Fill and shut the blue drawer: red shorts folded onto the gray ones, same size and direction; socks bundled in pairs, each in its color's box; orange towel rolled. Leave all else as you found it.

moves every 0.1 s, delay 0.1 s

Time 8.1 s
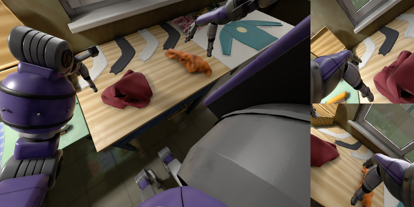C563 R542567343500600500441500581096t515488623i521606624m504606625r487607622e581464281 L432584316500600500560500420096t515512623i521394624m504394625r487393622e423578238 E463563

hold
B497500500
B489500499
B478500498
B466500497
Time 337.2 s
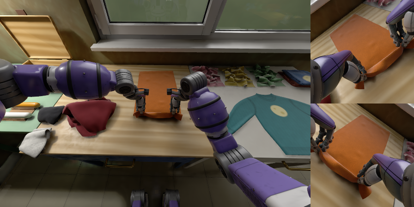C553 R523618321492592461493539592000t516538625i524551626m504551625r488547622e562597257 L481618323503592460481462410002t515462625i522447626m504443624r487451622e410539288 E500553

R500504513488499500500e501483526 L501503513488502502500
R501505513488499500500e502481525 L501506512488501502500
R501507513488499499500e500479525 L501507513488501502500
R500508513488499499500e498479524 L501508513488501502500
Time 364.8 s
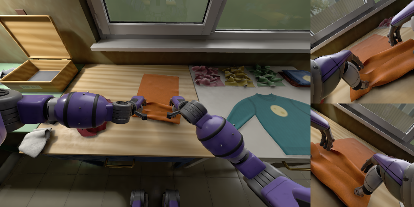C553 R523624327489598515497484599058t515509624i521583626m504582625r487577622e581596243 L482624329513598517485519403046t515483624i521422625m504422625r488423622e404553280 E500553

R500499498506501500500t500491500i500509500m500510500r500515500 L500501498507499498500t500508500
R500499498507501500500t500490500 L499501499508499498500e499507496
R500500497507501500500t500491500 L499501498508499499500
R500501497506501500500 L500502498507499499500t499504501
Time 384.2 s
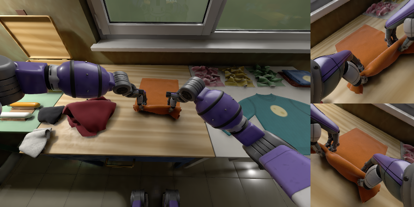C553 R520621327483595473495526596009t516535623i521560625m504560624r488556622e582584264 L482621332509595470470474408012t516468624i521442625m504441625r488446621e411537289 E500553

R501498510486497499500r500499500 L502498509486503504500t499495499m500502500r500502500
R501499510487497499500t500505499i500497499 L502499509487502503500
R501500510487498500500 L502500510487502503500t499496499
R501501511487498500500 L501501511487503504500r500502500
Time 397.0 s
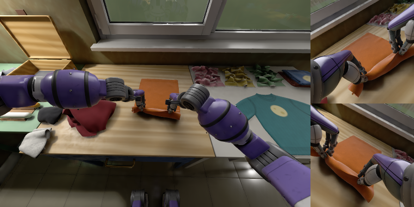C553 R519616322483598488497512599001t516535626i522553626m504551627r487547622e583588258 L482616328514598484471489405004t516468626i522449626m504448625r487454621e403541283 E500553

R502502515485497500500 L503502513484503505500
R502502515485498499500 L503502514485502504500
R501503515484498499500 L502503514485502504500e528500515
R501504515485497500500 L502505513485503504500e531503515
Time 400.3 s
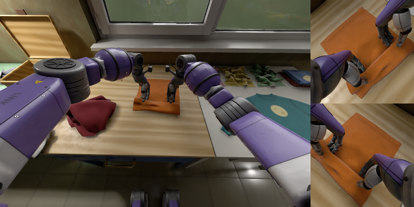C553 R521619341487577438489561578029t515525625i521568627m504568627r486570623e561571286 L484620344495577436469438428030t515476625i521432626m504431626r486429623e443546298 E500553

R501492500517503500500m500506499r502505499 L500492500516497495500t500504500i500494500r501496498e462483493
R500493500517503501500t500499500 L499493500517497495500i500498500e466486492
R500495500517503501500 L500494500516497495500r500497500e471490491
R501495500517503500500 L500494500516497494500e474491491
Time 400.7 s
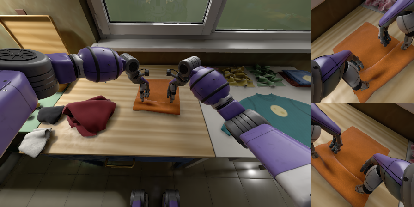C553 R521617343484591460492539592045t515516624i521576626m504577626r488577621e570577278 L484617345504591458469461413046t515484625i521423626m504423625r487423621e426539295 E500553

R501496500517503500500e517509483 L499496500517497495500
R500497501517503501500e515508484 L499496500516497495500
R500496503511502501500 L501496503510498496500
R501496506 L501496506
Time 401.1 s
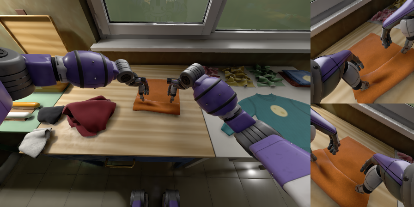C553 R522615344483597485497515599045t515517625i521576626m504577626r488578621e577582271 L484615346512597480470485406045t515483625i521423626m504423625r487423621e416536291 E500553

R501496506 L501497506
hold
R500500500
hold
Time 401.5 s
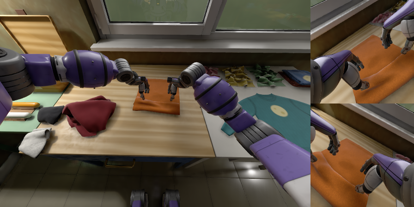C553 R522614345483598486497513599045t515517625i521576626m504577626r488578621e577581271 L485614348513597481471486405045t515483625i521423626m504423625r487423621e415536291 E500553

Rt500499500i500502500m500501500r500501500 L500500500501500500500t500501500i500499500m500498500r500498500
R499499496503501500500t500498500i500503500m500502500r500502500 L499499497503499500500t500502500i500498500m500497500
R498498490506501500500m500502500 L499498493506498499500r500498500
R498497484509501500500 L499496489509498498500
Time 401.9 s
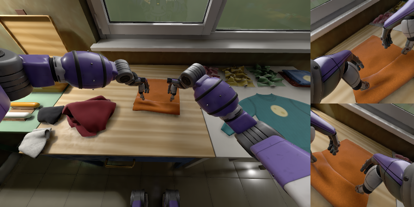C553 R522614344483598489498511599048t515515625i521579626m504578626r488579621e578582270 L485614347513598485472489405048t515485625i521422626m504421626r487421621e414536291 E500553

R498496482512502500500t500499500 L499497487511498497500
R497498482513503500500 L499498486512498496500
R497499481512502500500 L499499485512498496500
R497500481512502500500 L498499485512498497500
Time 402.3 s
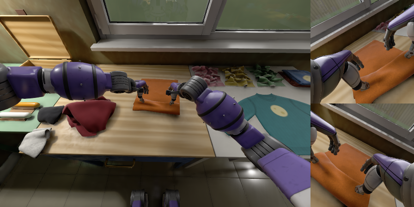C553 R520612338483598507501493600050t515514625i521579626m504579626r488580621e582586261 L484612342519598502474506404050t515485625i521421626m504420626r487420621e407539286 E500553

R498500482513502500500 L498500485512498497500
R498502482513502500500 L498502484512498496500e487519484
R497504481512502501500 L498504482512498496500e489519484
R497507481512502501500 L498507482513498497500
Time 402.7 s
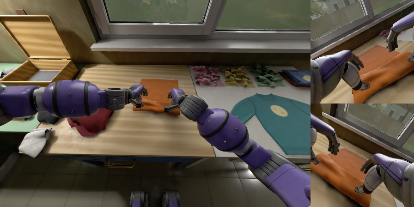C553 R519612330483595526504474596050t515514625i521579626m504579626r488580621e585591250 L484612336523595520479525406050t515485625i521421626m504420626r487420621e400547279 E500553

R498509483512503500500 L498509483512498497500
R499513487512503500500e500508473 L498513486512498497500
R499516492511502500500 L498516492511498497500
R500519496508501500500 L500520496508499498500
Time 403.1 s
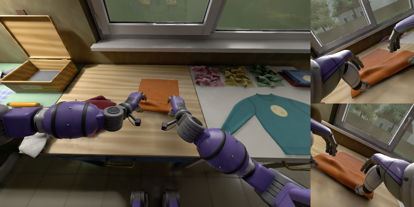C553 R519616324484589544508457590050t515514625i521579626m504579626r488580621e586595238 L483617330527589538483543411050t515485625i521421626m504420626r487420621e397558272 E500553

R499520498505500500500 L501520498505499499500
R500513500503500500500 L500513500503500499500
R500505500
hold
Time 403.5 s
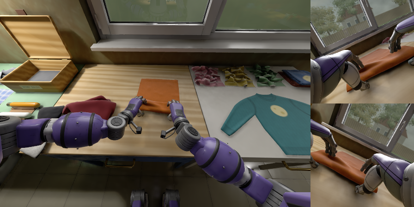C553 R518623324484585550508451587050t515514625i521579626m504579626r488580621e584598232 L483623330529585544485549414049t515485625i521421626m504420626r487420621e398565268 E500553

Lt500501500
Rt500502500i500497500m500497500r500498500 Lt500497500i500502500m500503500r500502500
R500501501t500505500i500495500m500495500r500495500 L500501501t500495500i500505500m500505500r500505500
R500501502i500494500m500495500 L500502502t500495500i500505500m500505500r500505500
R500501502t500505500i500494500m500494500r500495500 Lt500495500i500506500m500505500r500505500
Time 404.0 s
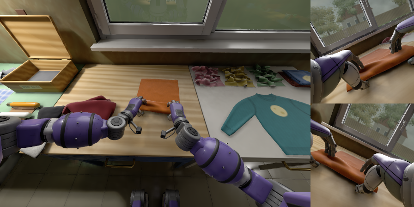C553 R519623324484585550508451587043t515518625i521576626m504575626r488576621e584598232 L483623330528585544485549414043t515482625i521424626m504424626r487424621e398565268 E500553

R500501502t500504500i500494500m500494500r500495500 L500502501t500496500i500506500m500506500r500505500
R500502502t500504500i500494500m500494500r500495500 L501502502t500496500i500506500m500506500r500505500
R500502502t500504500i500494500m500494500r500495500 L501502502t500495500i500506500m500506500r500505500
R501502502t500505500i500494500m500494500r500495500 L501502502t500495500i500506500m500506500r500505500
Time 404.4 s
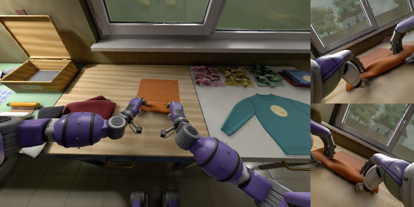C553 R518624325484585550508451587030t515523625i521568626m504568626r488570621e584598232 L483624331528585544485549414031t515476625i521432626m504430626r487430621e399566268 E500553

R501502502t500505500i500493500m500494500r500495500 L500502502t500495500i501506500m500506500r500505500
Rt500505500i500493500m500494500r500495500 L500502502t500495500i501506500m500506500r500505500
R500502502t500505500i500493500m500494500r500495500 L500502501t499495500i500506500m500506500r500505500
R500502502t499506499i500493499m500493499r500495500 L501502502t499495500i500507500m500506500r500505500
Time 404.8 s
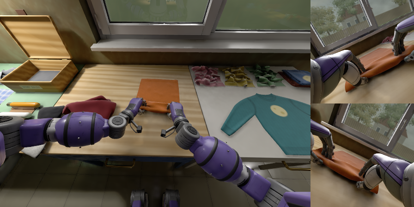C553 R519624326484585550508451587018t516528625i521560626m504561626r488564622e584598232 L483624332528585544485549414018t516470625i521439626m504437626r487436622e399566268 E500553

R500502502t499506499i500492499m500493499r500495500 L501502502t500494499i500507499m500507499r500505500
R501502502t499506500i500493499m500493499r500495500 L500502502t500494499i500507499m500507499r500505500
Ri500493499m500493499r500495500 Lt500493499i500507499m500507499r500505500
Rt499500500i499492499m500492499r500494500 Lt500498500i500507499m500507499r500506500
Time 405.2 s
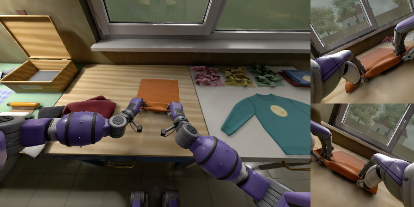C553 R519625327484585550508451587009t516531625i522554626m504556627r488558622e583598233 L483625332529585544484549414009t515467625i521445626m504442627r487442622e400566269 E500553

Rm500494498r500494500 Li500508498m500502498r500506500
Rt499509498r500490499 Lt501495499i499504499m501504498r500508499
R501501495t499516496i499494498m501495497r500492499 L499500495t501489497i499505498m501505498r500508499e498498500
R500498487t500518496i499494498m501495497 L496497487t502485496i499507497m500506498e494496497
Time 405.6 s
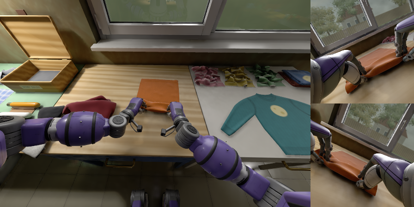C553 R519624326484585550508450586007t517530625i521550626m503554627r487552623e583598233 L483624332529585544484550415006t514467625i521448626m504444626r487448623e400566269 E500553

R499497477r501495498 L494497478499499500500m500505498e491497492
R499497470499500500500i500492497m501495497 L494497471
R498499467498500500500m500494498e506498482 L494498467498500501500
R497500468498500499500t499515496e505498482 L495499466
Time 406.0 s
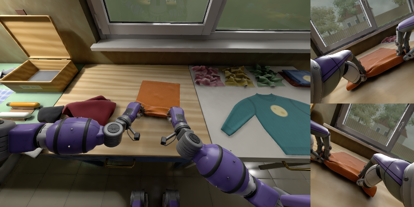C553 R518623316484586549508452587005t517533625i522552626m504553626r487548622e585598227 L481623322528586543485548414001t515463624i522447626m504447625r487453622e396565266 E500553

R497500472498500499500e502499483 L496500470498501501500
R497500478e501500487 L497500477m500503499
R498500488i498490496 L498500486i499509497
R499500495
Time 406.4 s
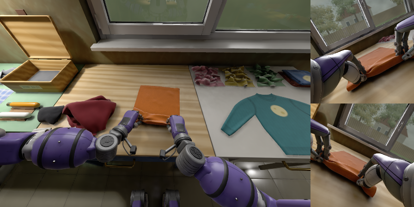C553 R516623305484587547507453588005t517532626i522552626m503552627r487548622e587597220 L480622310528587541484546413001t515463624i522447626m504447625r487453622e392565260 E500553

hold
hold
R501500501499500500500 L500500500499500500500m500503499
R501497502495500500500 L500497502496500501500
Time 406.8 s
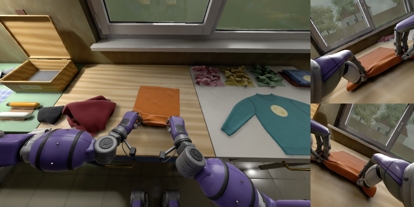C553 R516622304484587547507454588005t516533626i521552626m503552627r487548622e587597219 L479622309528587541484546413001t515464625i522447626m504447625r487453622e392565260 E500553

R501493504491499500500 L500493504492501502500t501489497
R501491507487498500500 L501491507487502504500
R501490509485497500500 L501490509485503505500m501503499
R501489510484497500500t500516495 L501489510484504504500t501488496i499509497e502473519
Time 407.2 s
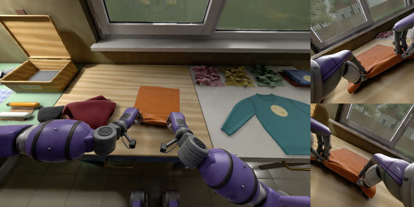C553 R517620306484593533506467594005t516532626i521552626m503552626r488547621e587597225 L480620311525593527480532407001t515464625i522448626m503448625r487453622e392561263 E500553

R502489511483497500500 L502489511483503504500
R502491513482497500500 L502490513483503505500
R501492514483497499500 L502492514484503505500i498509497m500503499
R501492515483497499500e494490536 L502492515484503505500
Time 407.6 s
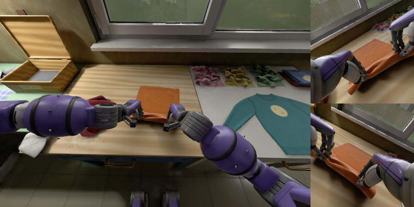C553 R517616310482598508501492600004t516532626i521551626m503552626r488546621e586595239 L480616315519598503474508404001t516464625i522449626m504449625r487453622e394550271 E500553

R502493516483497500500e493489535 L501493516483503505500
R503495517483497500500 L502495517483503504500t501486496
R503498517483497500500 L502498516483503504500
R502500517483497500500 L502500517484503505500m500502499e522483520
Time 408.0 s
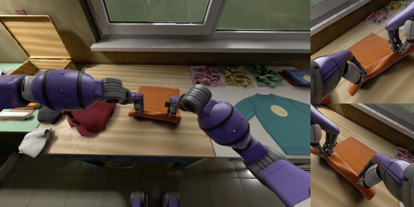C553 R518614315483597482496517598004t517533626i521551626m503551626r488546621e582591254 L481614321512597478471482406001t515465625i521450626m504450625r487453622e400541280 E500553

R502502517483497500500 L502502517484503505500
R502504518483497500500 L502504517484503505500i499508497
R502505518483497499500 L502505517484503505500
R503506517484497499500 L502506517484503505500
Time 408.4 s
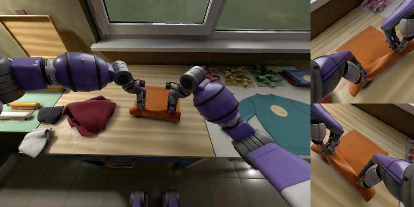C553 R518614322484589457492542590004t517533625i521551626m503551626r488546621e576587266 L482614327504589455469458415001t515466625i521450625m504450625r487453622e410536288 E500553

R503508516484498499500 L502508516483503504500m500502499
R502513516483498499500 L502512515483503504500t501485495
R502515515484497499500 L501514514485503505500
R502514512488498500500 L501514511488503504500
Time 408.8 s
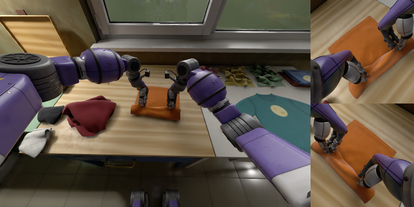C553 R519618328487575435488564576003t517533625i521551626m503552626r488546621e568581276 L483618333496575434469436430000t515466625i521451625m504450625r487453622e426542295 E500553

R502511508491499500500 L501510508492502503500
R502507504 L500506504496501502500
R501504501499500499500
hold
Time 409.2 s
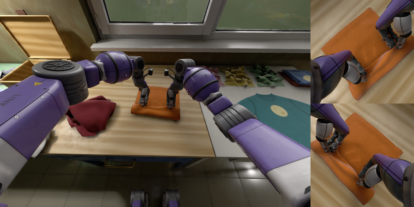C553 R519620330488567427486572568003t517533625i521551626m503551626r488546621e561576282 L483621335492567426469428438000t515466625i521451625m504450624r487453622e441547297 E500553

hold
R502496501508501499500t499514496m501496498 L498495501508499498500
R502490501515503499500t499507498i500500499m501503500r499508501 L498490501515497496500t501493497i500498500m500494501r499492501e460481496
R501489500518504500500t498492499i500514501m500515500r499520502 L497488501517496496500t500508499i501485502m500481501r499481502
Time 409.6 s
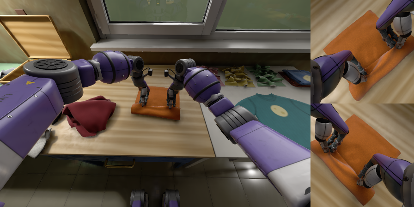C553 R520619331488573432488567574004t517533625i521552626m504552626r488547621e562577281 L483620336494572431469433433001t515466625i521451625m504450625r487453622e437546297 E500553

R502492500518503500500t498482500i500526500m500525500r499529501 L498490501517496496500t500519499i500473500m500478501r499471501
R502493500518503501500t499480499i500523499m500519499r500520500 L500491501518497495500t500520500i500473500m500479500r500481499
R500493500517503501500i500514499m500513499r501509499 L500492500517497494500m500487500r502492498
R500494500517503500500t500496499r501506499 L499493500517497494500t500504500i500492499r501494499
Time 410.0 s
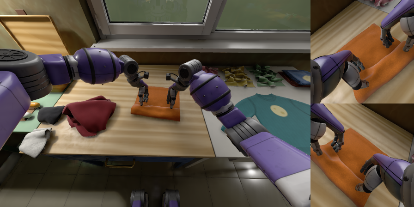C553 R520616332485588455492544589044t515516625i521577626m504575626r487575622e571582273 L483617337502588452469455416044t515484625i521425626m504425625r486426622e422539294 E500553

R500494500517503500500t500499500 L499494500517497495500t500501500i500498499
R500496500517503501500 L500495500516497495500
R501497501516503501500 L500496500515497495500
R500495502510502500500 L501496502510498497500e491498495
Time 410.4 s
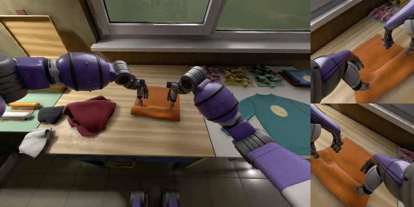C553 R520614333483597480496519598050t515514624i521579626m504579625r487579622e577586266 L483614338511596476470480407050t515486624i521421625m504421626r487421622e412537289 E500553

R500494504 L501495504
R500497504 L501496504
R501500502500500500500 L500499502
hold
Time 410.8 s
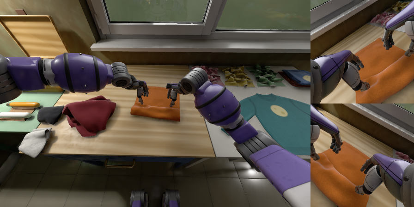C553 R520612334483598486497514599050t515514624i521579626m504580625r487579622e578587264 L484612340513597482471486405050t515486624i521421625m504421626r487421622e410536288 E500553

hold
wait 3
L500501499
hold
hold
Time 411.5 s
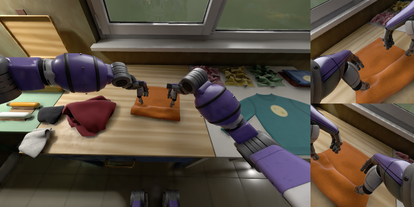C553 R520612335483598486497514599050t515514624i521579626m504580625r487579622e578587264 L484613339513597482471486405050t515486624i521421625m504421626r487421622e410536288 E500553

hold
R499499496503500500500 L499499497503499499500
R498497492507501500500e508503490 L499497493507499498500
R498497488510502500500 L499497488509499498500
R498497485512502500500 L499497486511498497500
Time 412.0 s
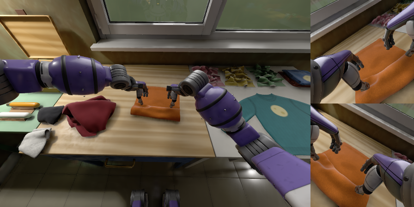C553 R520612333483598491498509600050t515514624i521579626m504580625r487579622e579587262 L483612338514598487472491405050t515486624i521421625m504421626r487421622e407536286 E500553

R498498484512502501500 L499498486512498496500
R498499484512502501500 L499499485512498496500
R497500484513502500500 L499500484512498497500
R497501484513502500500 L498501484513497497500
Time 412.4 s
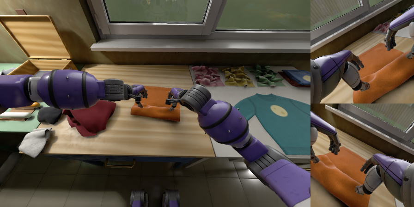C553 R519611327482598509501491600050t515514624i521579626m504580625r487579622e583591253 L483611333519598504474509404050t515486624i521421625m504421626r487421622e400542280 E500553

R498503483512503500500 L498503484513497497500e490518485
R498505482512503500500 L498505482512498497500
R498508482513502500500 L498508482512498497500
R498512483513502500500 L497512483512498496500
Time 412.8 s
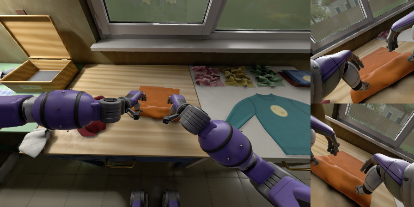C553 R518612320483594529505472596050t515514624i521579626m504580625r487579622e585595241 L482612326523594523479528406050t515486624i521421625m504421626r487421622e396551274 E500553

R498516487512502500500e501505472 L498516487511498496500
R499519492510502500500 L499519492510498497500
R499520497508501500500 L500520497508499498500
R499519498505501500500 L500519499506499499500
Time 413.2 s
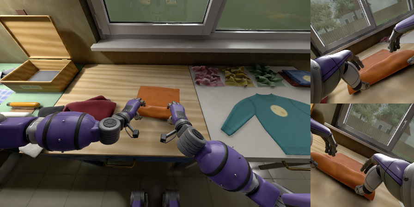C553 R517618316484588546507455589050t515514624i521579626m504580625r487579622e585598228 L482618321527588539484544412050t515486624i521421625m504421626r487421622e395561267 E500553

R500512499 L500512499
hold
hold
hold
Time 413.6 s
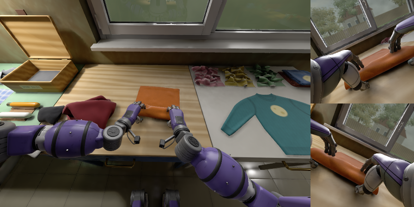C553 R517623315485585550508451587050t515514624i521579626m504580625r487579622e584599225 L482623321528585544485549414049t515485624i521421625m504421626r487421622e396566265 E500553

R500501501t500506500i500495500m500495500r500495500 L500502502t500495500i500505500m500505500r500505500e501497504
R500501502 Le501498504
R500501503i500495500m500495500r500495500 L500503503t500495500i500505500m500505500r500505500
R501502502t500504500i500494500m500495500r500495500 L500502502t500496500i500505500m500505500r500505500
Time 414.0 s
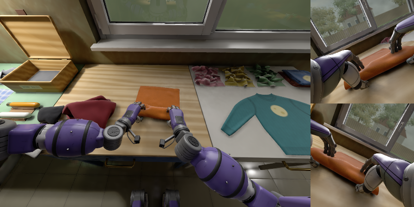C553 R517623315485586550508451587041t515519624i521575626m504575625r487575622e584599225 L482623321528585544485549414040t515480624i521425625m504425625r487425622e396565266 E500553

R501502502i500494500m500495500r500495500 L500502502t500497500i500505500m500505500r500505500
R500502502t500503500i500494500m500495500r500495500 L500502502t500497500i500505500m500506500r500506500
R500501502t500504500i500494500m500495500r500495500 L500502502t500496500i500505500m500506500r500506500
R500502502i500494500m500495500r500495500 L500502502i500505500m500506500r500506500
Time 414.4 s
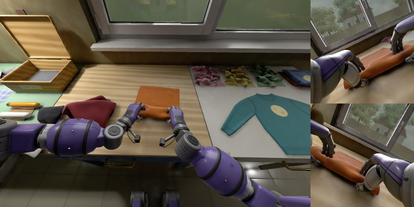C553 R517624316485585550508451587031t515523624i521568626m504569625r487569622e583599225 L482624322528585544485549414029t516476624i521431625m504432626r487431622e396565266 E500553

Rt500504500i500494500m500495500r500495500 L501503502t499496500i500505500m500506500r500506500
R500502502t500504500i500494500m500495500r500495500 Lt499496500i500505500m500506499r500506500
R501502502t499504500i500493500m500494500r500494500 L500503502t500496500i500505500m500506499r500506499
R501502502t499505500i500492499m500494499r500494500 L500503503t500495500i500506500m500506500r500507499
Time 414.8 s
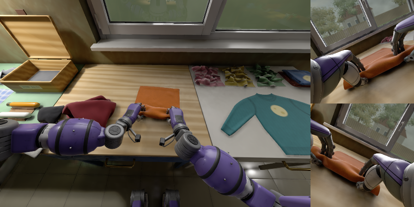C553 R517624317485585550508451587021t516526624i521562626m504564626r487563622e583599226 L482624323528585544485549414020t515472624i521436626m504437626r487438622e397565266 E500553

R501502502500500500500t499506500i500491499m500493499r500494500 Lt500495500i500507500m500506500r501506499
Rt499501500i500491499m500493499r500493499 Lt500500499i500508499m500507499r501506500
R500502501i500498499m500494499r500493499 Li500509499m500508499r500506500
Rm501494499r500493499 Lt500495499i500505498m500503498r500507500
